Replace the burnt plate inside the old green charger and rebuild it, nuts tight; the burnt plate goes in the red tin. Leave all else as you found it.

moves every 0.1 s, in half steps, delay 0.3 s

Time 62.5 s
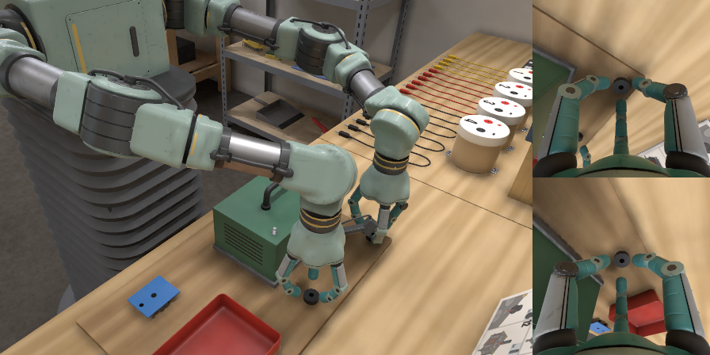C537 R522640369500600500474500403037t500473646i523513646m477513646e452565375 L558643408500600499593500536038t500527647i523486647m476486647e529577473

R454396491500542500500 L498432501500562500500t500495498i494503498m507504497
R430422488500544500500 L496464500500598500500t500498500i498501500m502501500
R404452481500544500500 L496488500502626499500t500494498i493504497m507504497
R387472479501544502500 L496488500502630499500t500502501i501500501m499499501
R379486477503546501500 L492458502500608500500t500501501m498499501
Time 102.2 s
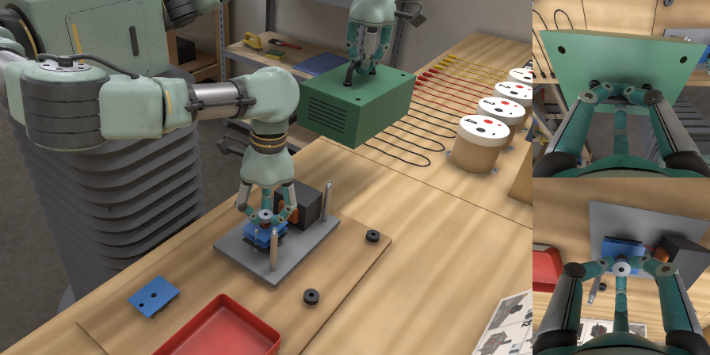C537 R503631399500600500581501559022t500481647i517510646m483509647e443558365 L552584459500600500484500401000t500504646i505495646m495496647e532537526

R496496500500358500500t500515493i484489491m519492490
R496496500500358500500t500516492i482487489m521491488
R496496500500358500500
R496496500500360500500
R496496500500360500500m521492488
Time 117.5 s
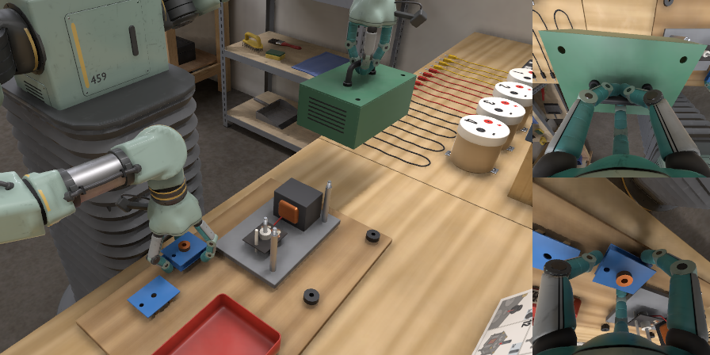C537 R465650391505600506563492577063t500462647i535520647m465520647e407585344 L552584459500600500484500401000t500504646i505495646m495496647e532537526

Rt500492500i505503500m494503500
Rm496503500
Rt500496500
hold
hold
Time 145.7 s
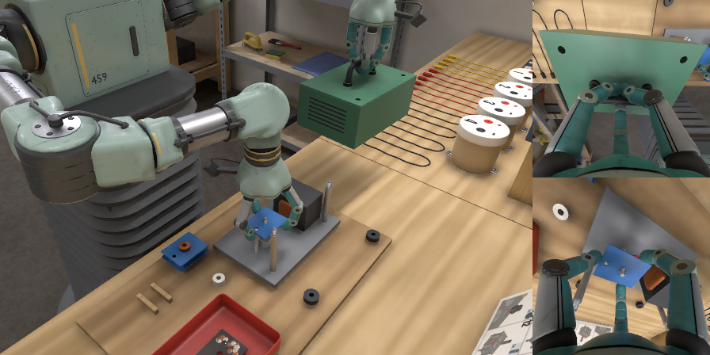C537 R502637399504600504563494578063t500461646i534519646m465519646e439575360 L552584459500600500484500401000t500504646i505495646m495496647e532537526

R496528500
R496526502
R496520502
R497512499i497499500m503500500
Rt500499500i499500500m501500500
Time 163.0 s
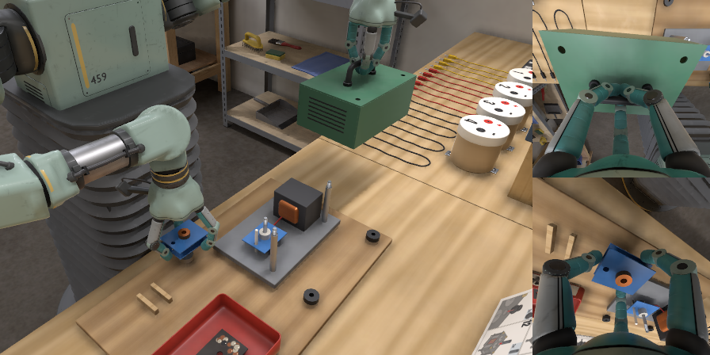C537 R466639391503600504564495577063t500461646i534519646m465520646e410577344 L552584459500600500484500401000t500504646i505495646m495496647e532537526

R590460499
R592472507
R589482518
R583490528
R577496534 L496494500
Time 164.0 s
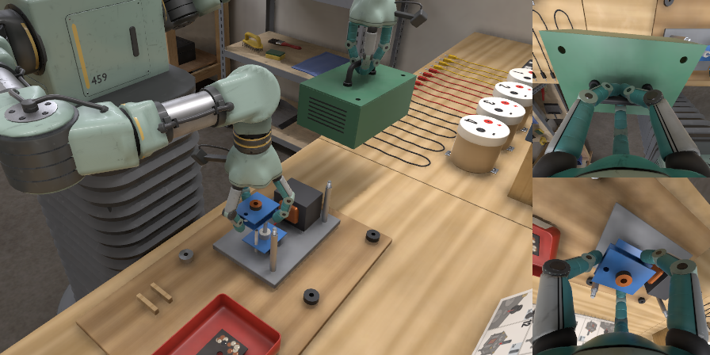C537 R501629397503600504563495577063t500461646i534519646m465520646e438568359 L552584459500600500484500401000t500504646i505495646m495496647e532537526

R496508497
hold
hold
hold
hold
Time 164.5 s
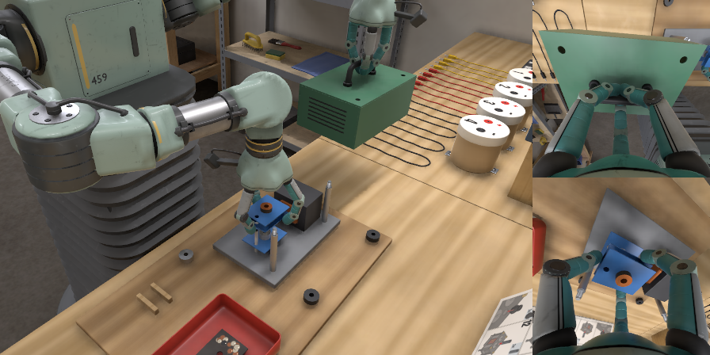C537 R503632398503600504563495577063t500461646i534519646m465520646e439571361 L552584459500600500484500401000t500504646i505495646m495496647e532537526

hold
R496496500
hold
hold
R496498500502496499500
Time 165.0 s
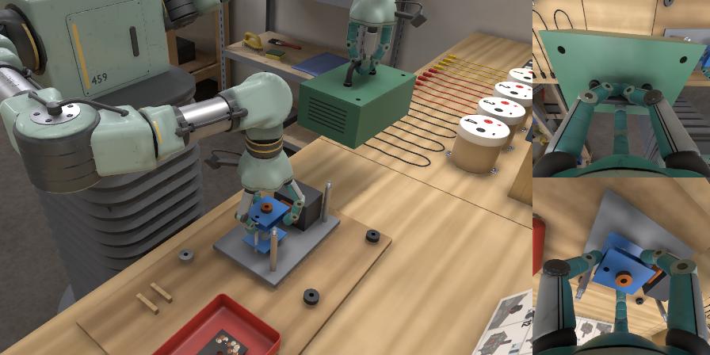C537 R503632398503600504563495577063t500461646i534519646m465520646e439571361 L552584459500600500484500401000t500504646i505495646m495496647e532537526

R493500499
R493500499502496499500
R495500498
hold
hold
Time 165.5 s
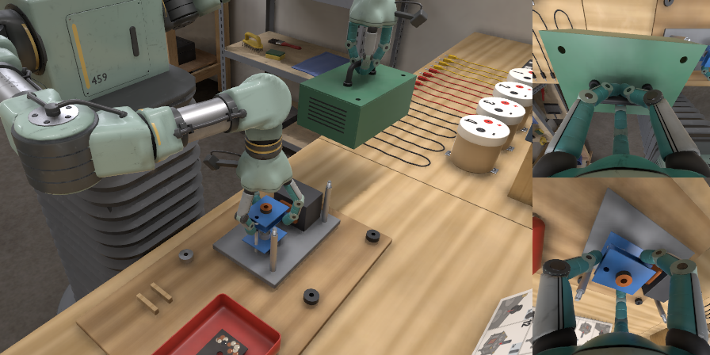C537 R502632398503600505562494578063t500461646i534519646m465520646e439571360 L552584459500600500484500401000t500504646i505495646m495496647e532537526

R498498501
hold
R496498502
hold
R494498501
hold
R496498500
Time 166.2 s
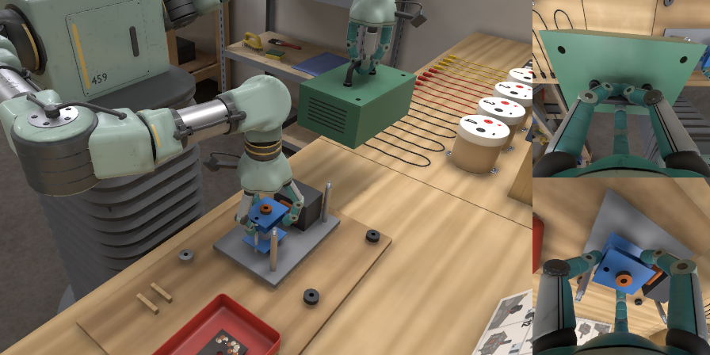C537 R502633398503600505562494579063t500461646i534519646m465520646e439571360 L552584459500600500484500401000t500504646i505495646m495496647e532537526

R497498499i495499500m504500500
hold
Ri495499499
Rm504499499
R496498502
hold
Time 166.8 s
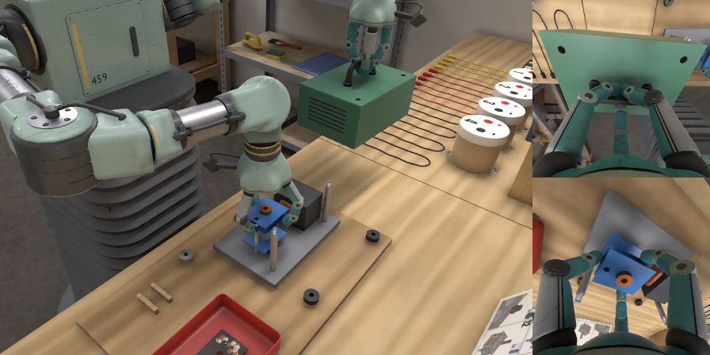C537 R502633398503600505562494579063t500462646i534520647m465521647e439572360 L552584459500600500484500401000t500504646i505495646m495496647e532537526

Rm504498499
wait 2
R497498499
R496500497501498497500
Ri496498499
R495502498
R496502500m505499499
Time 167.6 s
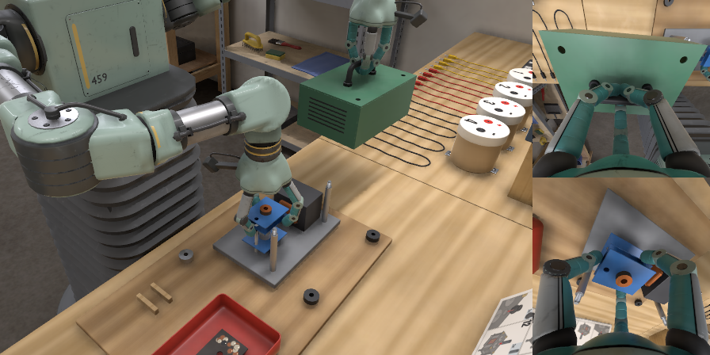C537 R502633398504600505561494579062t500462646i534520646m465520646e439572360 L552584459500600500484500401000t500504646i505495646m495496647e532537526

R496504500
R497504499
R497506499
R497506499
R496504502
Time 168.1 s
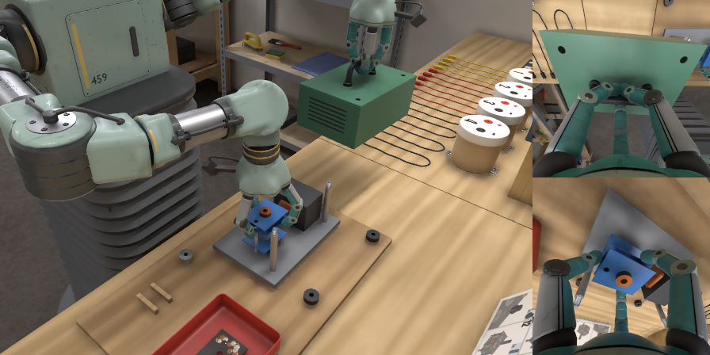C537 R502635398504600505561493579062t500462646i534520646m465520646e438573360 L552584459500600500484500401000t500504646i505495646m495496647e532537526

R496502502
R496502502
hold
R497500499
hold
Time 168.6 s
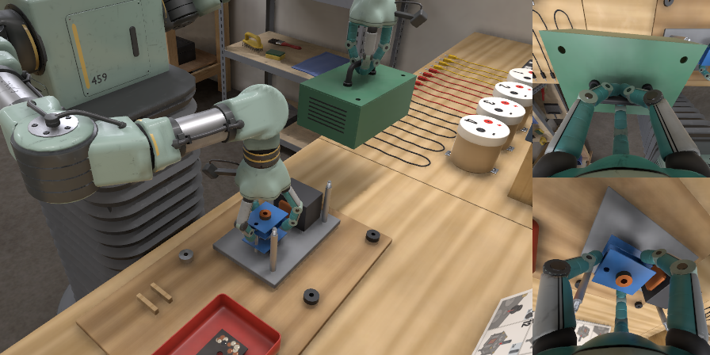C537 R502636398504600505561493579062t500462646i534520646m465520646e438574360 L552584459500600500484500401000t500504646i505495646m495496647e532537526

hold
R496498500
hold
Rt500501500i495499499
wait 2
R498498501500498500500
R498500501
R498502501
R496504500
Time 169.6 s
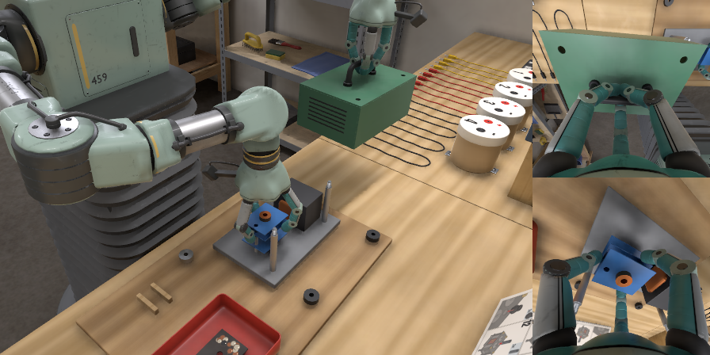C537 R502637398504600505561493579063t500461647i534520646m465520646e438574360 L552584459500600500484500401000t500504646i505495646m495496647e532537526

R496506500
R496508500
R496508500
R497508499
R497508499
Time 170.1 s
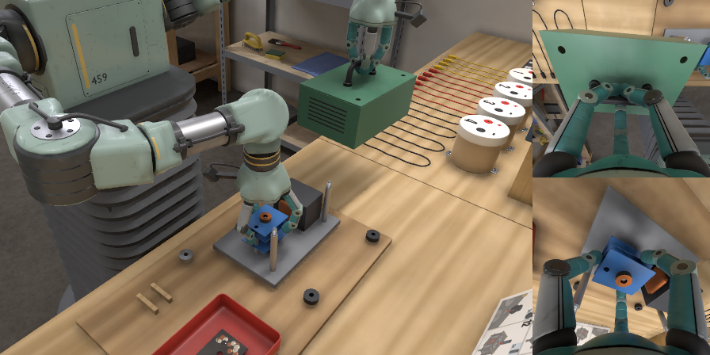C537 R502638398504600505560493580063t500461647i534520646m465520646e438575360 L552584459500600500484500401000t500504646i505495646m495496647e532537526

R497508499
R496508500i497499500m503499500
Rt500501500i499500500m501500500
Rt500499500i501500500m499500500
Rt500497500i502501500m498501500
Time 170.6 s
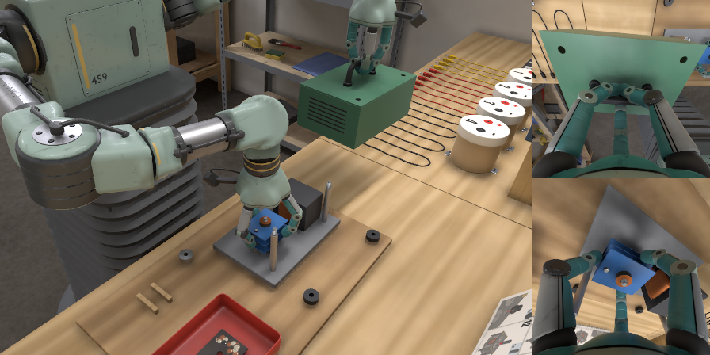C537 R502641398504600505560493580063t500461647i534520646m465520646e438577360 L552584459500600500484500401000t500504646i505495646m495496647e532537526

R498498501t500496500i503502500m497502500
Rt500495500i504502500m496502500
Rt500494500i504503500m496502500
Ri503502500
Ri502501500
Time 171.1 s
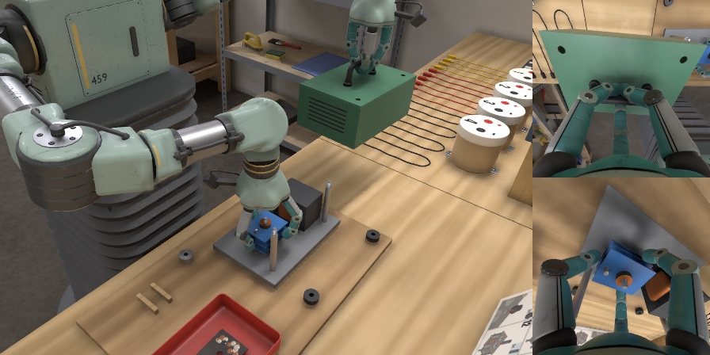C537 R502641398504600505560493580070t500458647i537522647m462522646e438577360 L552584459500600500484500401000t500504646i505495646m495496647e532537526

hold
hold
R496496500
hold
hold
R497496499
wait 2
R496470500
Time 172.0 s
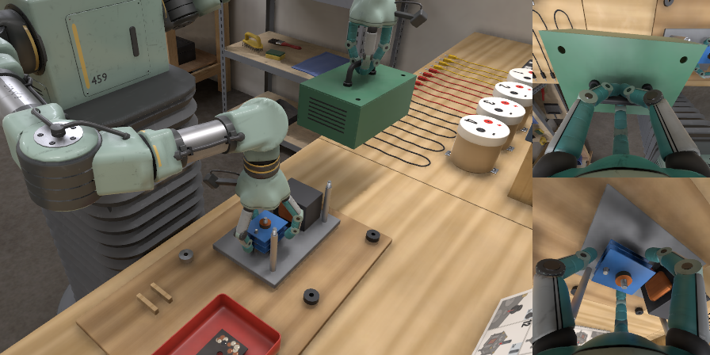C537 R502641398504600505560493580077t500453647i540523647m460523646e438577360 L552584459500600500484500401000t500504646i505495646m495496647e532537526

R496442500
R496420500500500500500
R491420500500498500500t500504500i496498500m504498500
R463444495496486502500t500512500i490494500m510494500
R431472489495470503500t500512500i490494500m510494500
R403496484493460504500t500512500i490494500m510494500
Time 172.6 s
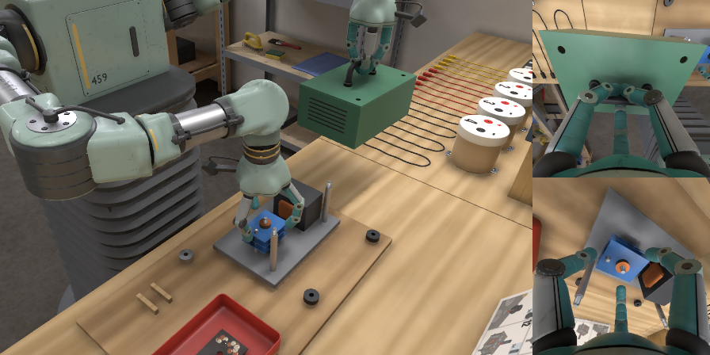C537 R502632398504600505560493580077t500453647i540523647m460523646e438573360 L552584459500600500484500401000t500504646i505495646m495496647e532537526

R396504483495456503500t500511500i490494500m510494500
R398514484495454503500t500503499i496498499m504498499
R406524485495454503500t500504499i495497499m505498499
R413538485495454503500t500501500i499500500m501500500
R421550488497454504500t500504499i496498499m504498499
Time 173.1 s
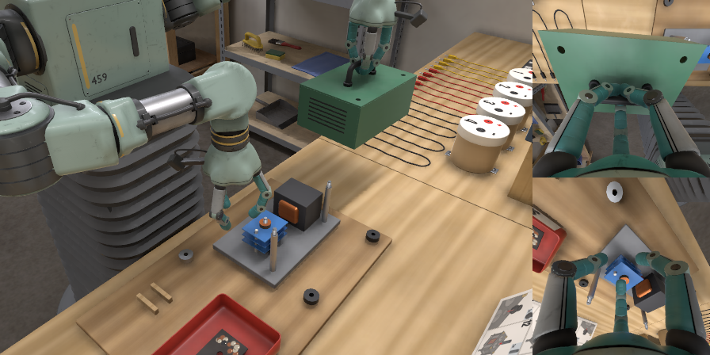C537 R487628396502600502540497592044t500471647i526515647m474515647e430566354 L552584459500600500484500401000t500504646i505495646m495496647e532537526

R428564489499454503500i497498499
R435568489501450502500t500499500i500499500m500500501
R455550492500426500500t500501500i498499500m502499500
R476526497500396500500t500500501i501500501m500500501
R493504499500374500500t500501500i498499499m502499499
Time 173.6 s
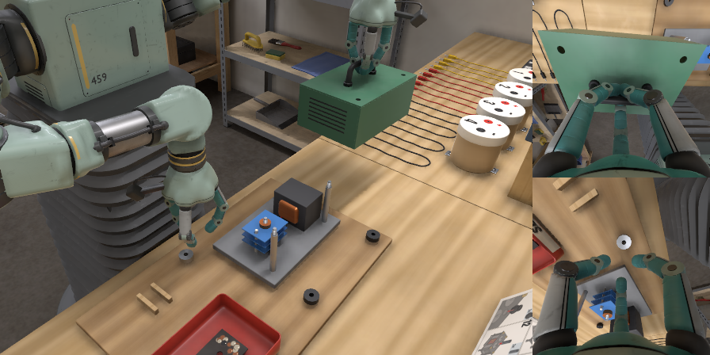C537 R470638393500600500507500600035t500474645i522513645m478513645e418569347 L552584459500600500484500401000t500504646i505495646m495496647e532537526

R498498501500366500500t500500501i501501501m500500501
R498496501500364500500t500502499i497498499m503498499
R497498499500364500500e510458506
R497496499500364500500t500500501i501501501m499500501
R497496499500364500500m498501501
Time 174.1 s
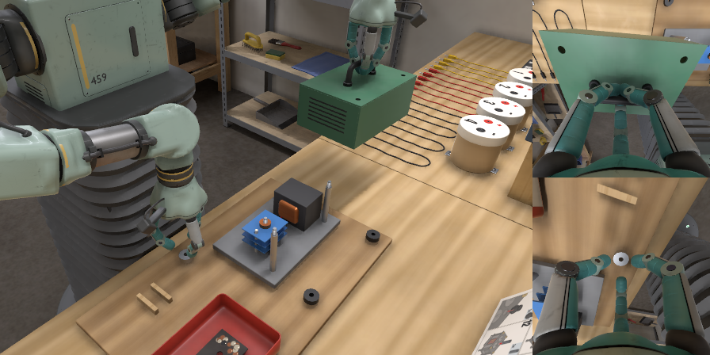C537 R466644392500600500426500567034t500474646i522512646m478513646e416566346 L552585459500600500484500401000t500504646i505495646m495496647e532537526

R497498499500364500500
R496498500500364500500
R498498501500364500500
R498496501500364500500
R498496501500364500500
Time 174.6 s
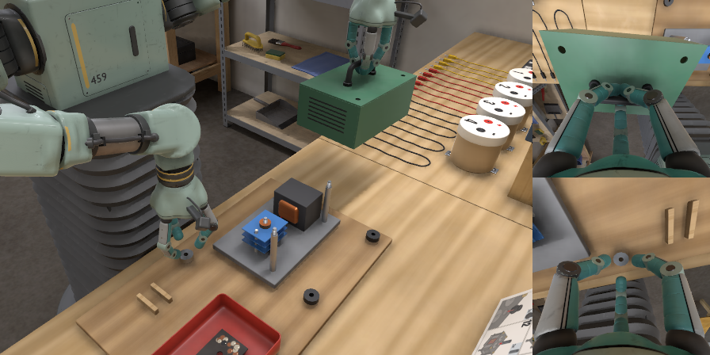C537 R466644392500600500404500473035t500474647i522513647m478513646e418558347 L552584459500600500484500401000t500504646i505495646m495496647e532537526

R497498499500364500500
R496498500500364500500e511468512
R496498500500370500500
R496496500500406500500
R497498499500446500500
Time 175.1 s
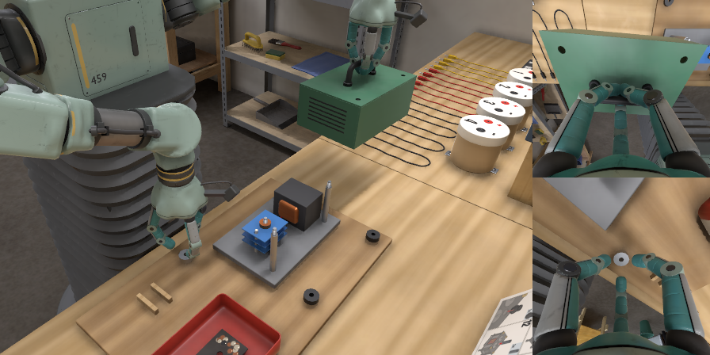C537 R466644392500600499472499404035t500474647i522513647m478513647e420551350 L552584459500600500484500401000t500504646i505495646m495496647e532537526

hold
hold
hold
hold
hold
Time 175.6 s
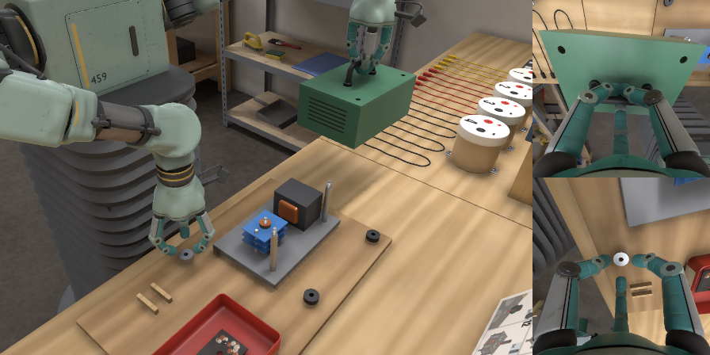C537 R466643392500600500515500401035t500474647i522513647m478513647e421548351 L552584459500600500484500401000t500504646i505495646m495496647e532537526

R496520500
R496542500
R496548500
R497534499
R497516499
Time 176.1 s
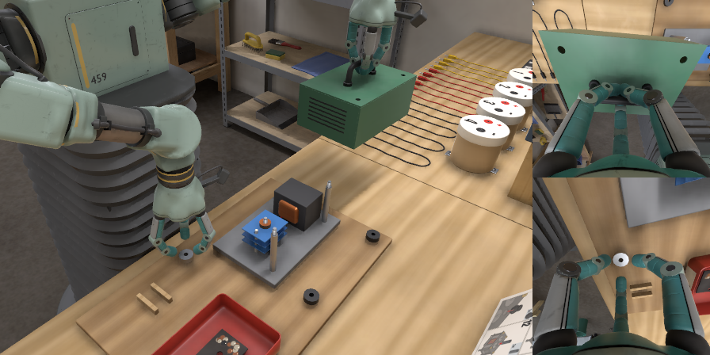C537 R465646392500600500514500401035t500474647i522513647m478513647e422550351 L552584459500600500484500401000t500504646i505495646m495496647e532537526

hold
hold
R496498500502498499500t500505500i496497500m504498500
Rt500506500i495497500
Rt500506500m504498500
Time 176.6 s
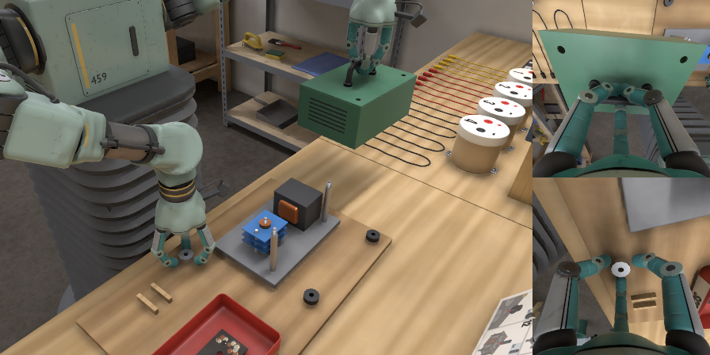C537 R466651392500600499514499401035t500474647i522513647m478513647e423554351 L552584459500600500484500401000t500504646i505495646m495496647e532537526

R498496501500500500500t500506500i495497500m504498500
Rt500506500i495497500m504498500
Rt500501499i499499499m504497500
Rt500507496i492495495m507496496
Rt500513493i484490490m515491491
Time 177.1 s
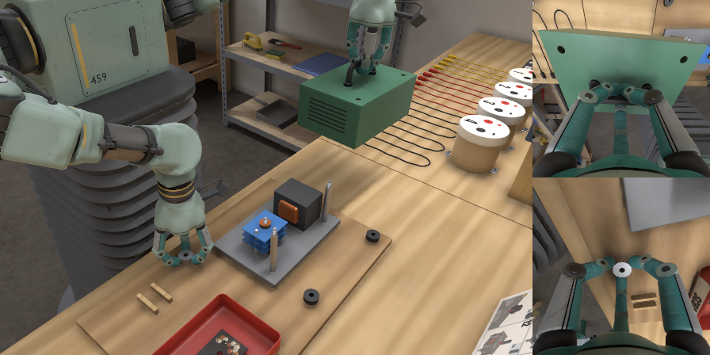C537 R465651392500600500515500401024t500482648i518511648m482510647e423554350 L552584459500600500484500401000t500504646i505495646m495496647e532537526

Rt500518491i478487487m520489487
R496490500
R497480499500498500500m519490489
R500458500500486500500
R505438502499470498500
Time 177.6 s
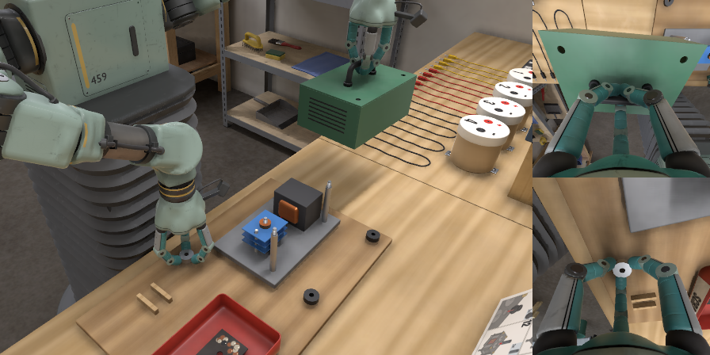C537 R466651392500600500515500401020t500483646i517510646m484509646e423554350 L552584459500600500484500401000t500504646i505495646m495496647e532537526

R506424503499460498500
R509420504500456500500
R511426503500456500500
R518432504500454500500
R525442505500454500500
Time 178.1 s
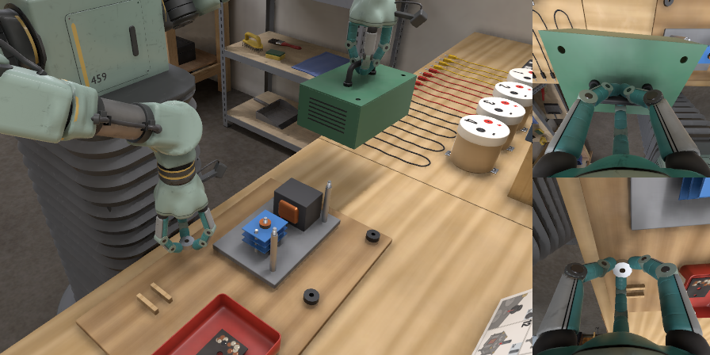C537 R467639392500600500534500406020t500483646i517510646m484509646e421544352 L552584459500600500484500401000t500504646i505495646m495496647e532537526

R533452507500454500500
R541464510500456500500
R550472512500456500500i479487488m519491490
R558482512500456500500
R563490512500454500500
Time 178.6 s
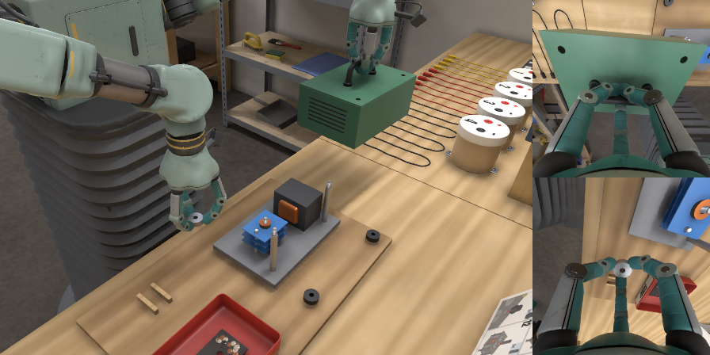C537 R473628393500600500564500423020t500483646i517510646m484509646e422536356 L552584459500600500484500401000t500504646i505495646m495496647e532537526

R566496512500454500500
R568496513500456500500
R569498515499456498500
R571498514499456498500
R568498513501454497500
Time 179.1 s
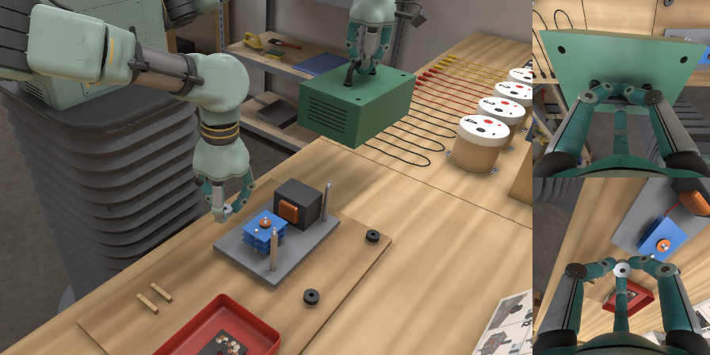C537 R487625396500600500586500448020t500483646i517510646m484509646e432537362 L552585459500600500484500401000t500504646i505495646m495496647e532537526

R566498512502458499500
R544508510500470500500
R522518507
R503520501499494498500
hold
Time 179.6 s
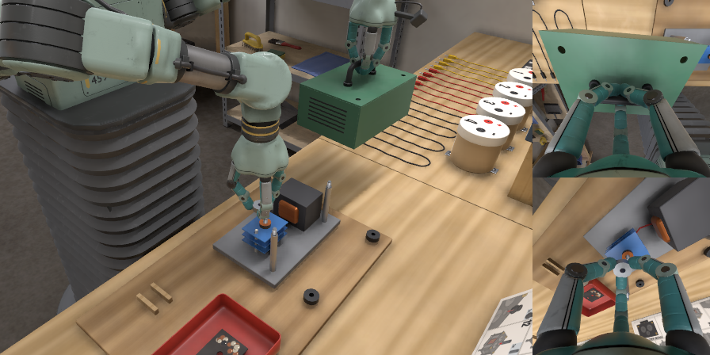C537 R501626398500600500597500475020t500483646i517510646m484509646e441540369 L552584459500600500484500401000t500504646i505495646m495496647e532537526

R495504498
Ri479486487m519491489
hold
hold
hold
